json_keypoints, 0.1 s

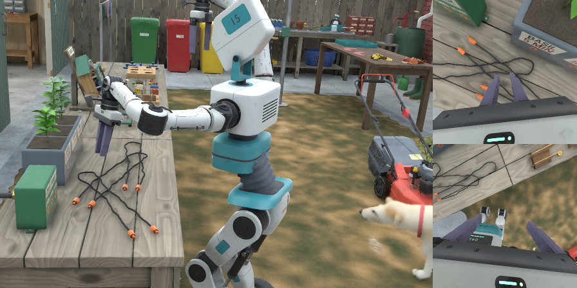R 341 -148 469, 0 0 -100, 0 -100 0, 128. L 433 440 129, 9 18 -98, 90 -43 1, 30. Base. Camera -698 1882 775, 39 -86 -31, -90 -43 6
{"right": {"points": [341.2, -148.4, 589.5, 341.3, -74.2, 469.6, 341.2, -222.2, 469.3]}, "left": {"points": [422.2, 418.3, 246.2, 455.5, 429.2, 128.7, 410.4, 450.4, 128.5]}, "base": [0.0, 0.0, 0.000]}

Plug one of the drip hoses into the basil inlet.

{"right": {"points": [341.5, -148.4, 589.4, 341.6, -74.3, 469.5, 341.6, -222.3, 469.3]}, "left": {"points": [415.3, 471.3, 233.7, 446.0, 495.5, 117.5, 397.2, 505.6, 117.4]}}
